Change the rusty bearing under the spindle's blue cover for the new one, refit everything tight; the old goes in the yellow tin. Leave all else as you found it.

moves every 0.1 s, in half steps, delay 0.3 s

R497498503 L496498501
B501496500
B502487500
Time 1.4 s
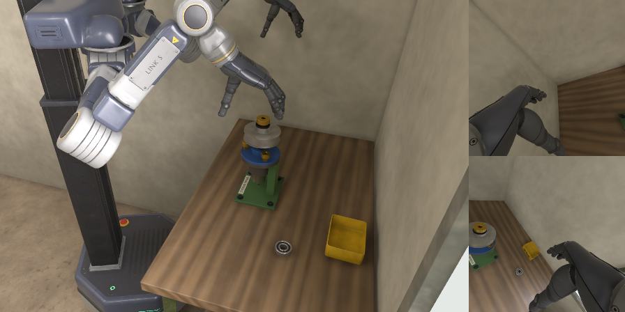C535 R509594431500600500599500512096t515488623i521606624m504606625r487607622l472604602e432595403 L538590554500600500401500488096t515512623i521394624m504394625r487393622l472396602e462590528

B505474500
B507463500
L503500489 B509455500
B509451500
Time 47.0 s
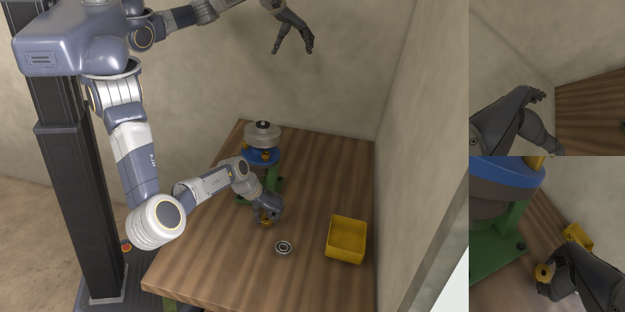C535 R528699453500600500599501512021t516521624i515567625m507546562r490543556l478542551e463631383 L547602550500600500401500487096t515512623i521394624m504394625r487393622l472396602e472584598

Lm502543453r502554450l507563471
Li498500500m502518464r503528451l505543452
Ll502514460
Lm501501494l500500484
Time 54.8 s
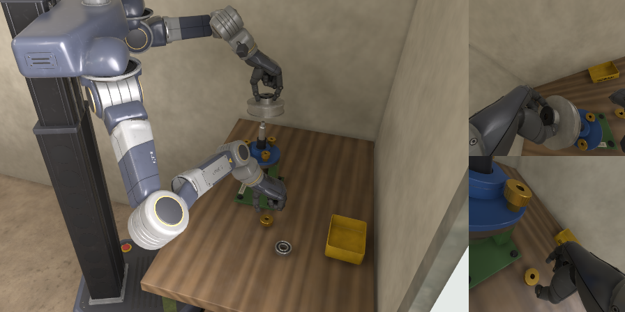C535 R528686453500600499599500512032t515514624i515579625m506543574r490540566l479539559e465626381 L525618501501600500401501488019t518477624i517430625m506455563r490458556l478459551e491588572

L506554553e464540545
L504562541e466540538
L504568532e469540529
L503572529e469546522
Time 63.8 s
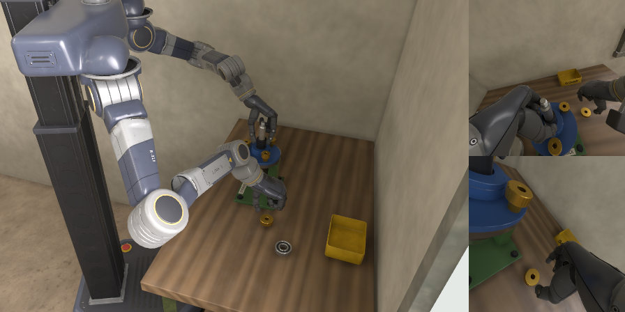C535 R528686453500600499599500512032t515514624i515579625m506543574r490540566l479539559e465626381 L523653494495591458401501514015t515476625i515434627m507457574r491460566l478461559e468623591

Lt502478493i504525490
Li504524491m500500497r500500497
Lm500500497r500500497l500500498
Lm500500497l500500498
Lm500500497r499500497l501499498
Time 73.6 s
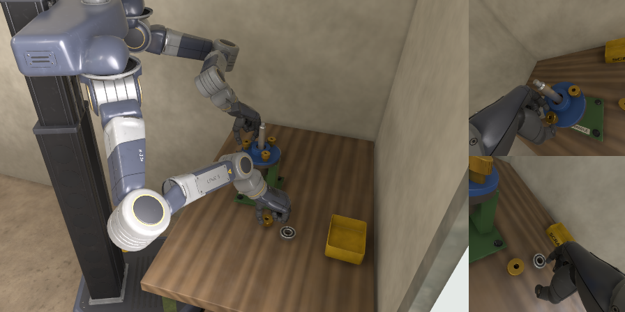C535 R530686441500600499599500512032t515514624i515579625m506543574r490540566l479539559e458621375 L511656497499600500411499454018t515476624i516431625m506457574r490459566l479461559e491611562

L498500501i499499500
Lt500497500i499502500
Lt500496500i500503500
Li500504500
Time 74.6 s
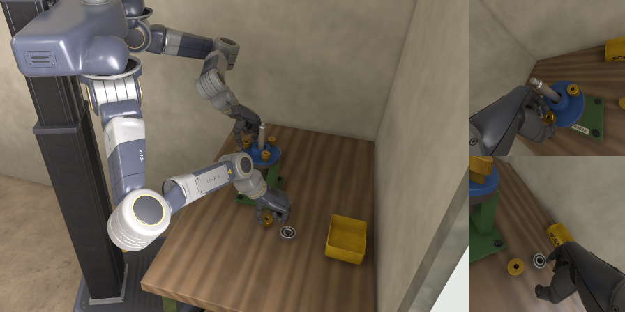C535 R530686441500600499599500512032t515514624i515579625m506543574r490540566l479539559e458621375 L511657497499600500411499454013t515473624i515434625m506457574r490460566l478461560e491610562

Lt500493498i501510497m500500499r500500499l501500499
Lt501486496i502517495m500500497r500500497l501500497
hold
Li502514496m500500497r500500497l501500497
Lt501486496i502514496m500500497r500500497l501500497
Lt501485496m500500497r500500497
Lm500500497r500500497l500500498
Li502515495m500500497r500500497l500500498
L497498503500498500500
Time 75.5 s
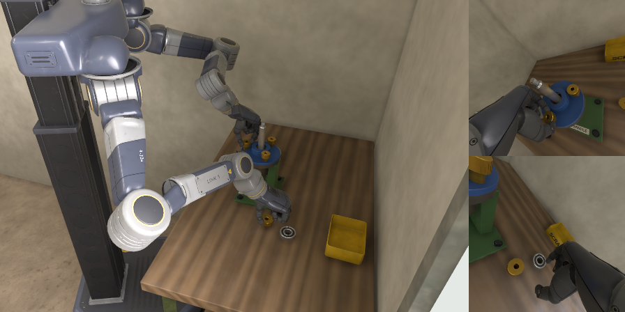C535 R530686441500600499599500512032t515514624i515579625m506543574r490540566l479539559e458621375 L512657497499600500411499454010t515471624i515436625m506456571r490460562l479461556e491610562

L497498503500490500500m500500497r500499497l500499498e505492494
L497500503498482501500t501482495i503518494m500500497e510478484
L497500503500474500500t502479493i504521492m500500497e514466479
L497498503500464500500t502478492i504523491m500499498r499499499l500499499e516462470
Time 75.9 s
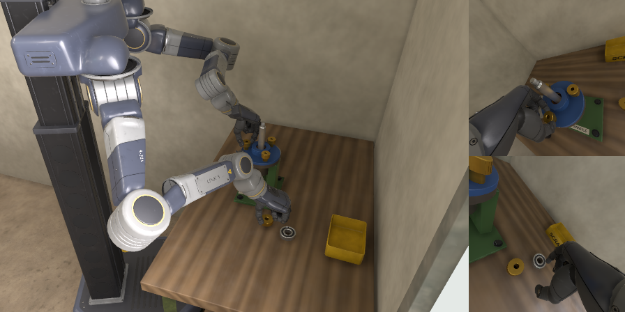C535 R530686441500600499599500512032t515514624i515579625m506543574r490540566l479539559e458621375 L511657497499600500411500454010t516471624i515436625m506456567r491460559l479461553e491610562

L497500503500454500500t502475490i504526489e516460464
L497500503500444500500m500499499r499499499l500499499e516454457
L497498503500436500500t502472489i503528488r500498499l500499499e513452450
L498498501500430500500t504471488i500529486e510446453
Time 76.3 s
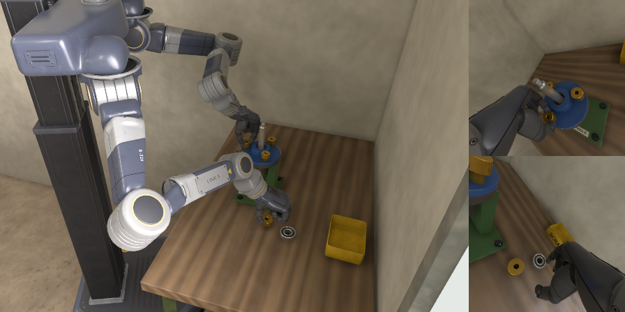C535 R530686441500600499599500512032t515514624i515579625m506543574r490540566l479539559e458620375 L511657497499600500422499437009t516470624i516437625m506456564r491459557l479460552e494604557

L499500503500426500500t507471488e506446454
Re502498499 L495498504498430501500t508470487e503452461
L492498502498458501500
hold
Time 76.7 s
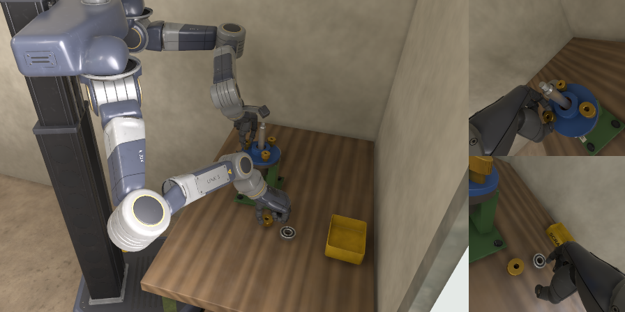C535 R530686441500600499599500512032t515514624i515579625m506543574r490540566l479539559e458621375 L512657497500600500461500408008t512469623i519438625m506455563r490457556l478459551e497593547

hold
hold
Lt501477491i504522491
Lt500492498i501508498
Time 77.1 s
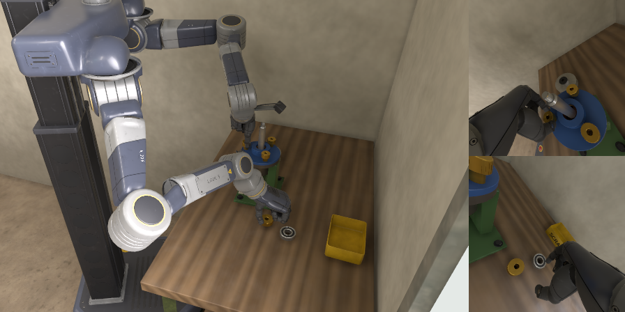C535 R530686441500600499599500512032t515514624i515579625m506543574r490540566l479539559e458621375 L512657497500600500493500400009t517470624i515437625m506455563r490457556l478458551e497587542

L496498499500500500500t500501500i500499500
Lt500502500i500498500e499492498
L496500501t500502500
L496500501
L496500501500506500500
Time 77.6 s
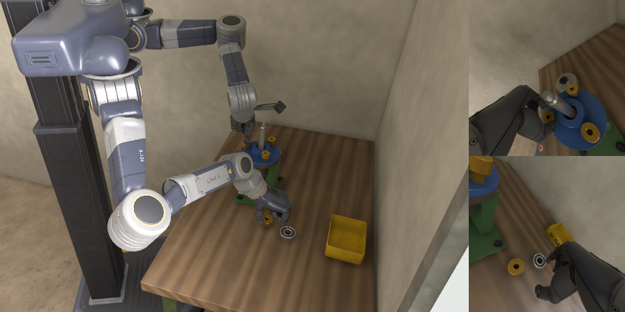C535 R530686441500600499599500512032t515514624i515579625m506543574r490540566l479539559e458620375 L512657497500600500494500400011t517471624i515435625m506455563r490457556l478458551e497587542

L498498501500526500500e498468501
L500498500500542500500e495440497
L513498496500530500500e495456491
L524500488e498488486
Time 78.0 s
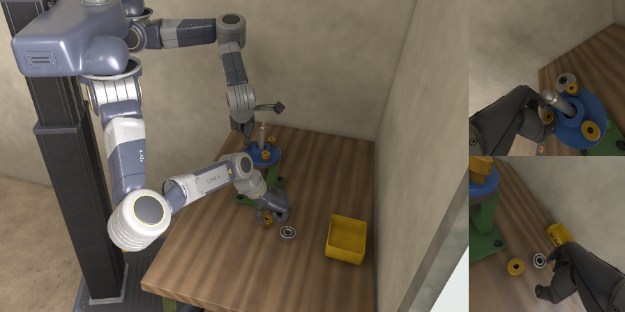C535 R530686441500600499599500512032t515514624i515579625m506543574r490540566l479539559e458621375 L511657497500600500489500401013t517473624i515434625m506455563r490457556l478458551e497586542

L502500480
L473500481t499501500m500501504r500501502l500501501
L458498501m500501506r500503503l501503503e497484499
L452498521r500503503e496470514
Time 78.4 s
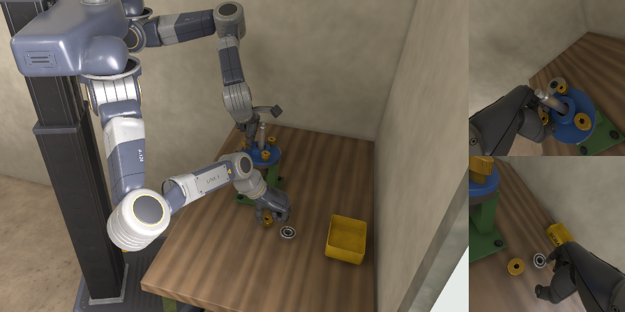C535 R530686441500600499599500512032t515514624i515579625m506543574r490540566l479539559e458621375 L514657495500600500472500404013t517473624i515434625m506455563r490457556l478458551e496578539

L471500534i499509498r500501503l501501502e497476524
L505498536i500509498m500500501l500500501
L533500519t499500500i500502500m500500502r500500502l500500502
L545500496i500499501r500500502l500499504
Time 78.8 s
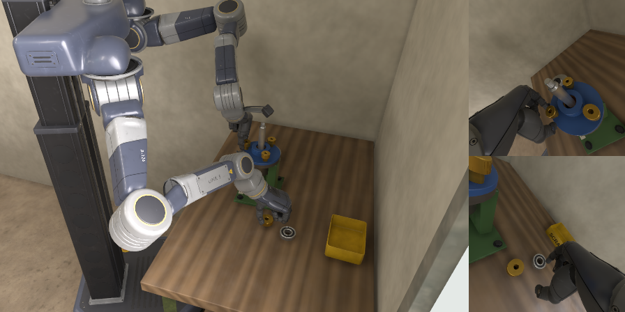C535 R530686441500600499599500512032t515514624i515579625m506543574r490540566l479539559e458620375 L508657497500600500471500404015t517473624i515431625m506456568r490460559l479461553e495575539

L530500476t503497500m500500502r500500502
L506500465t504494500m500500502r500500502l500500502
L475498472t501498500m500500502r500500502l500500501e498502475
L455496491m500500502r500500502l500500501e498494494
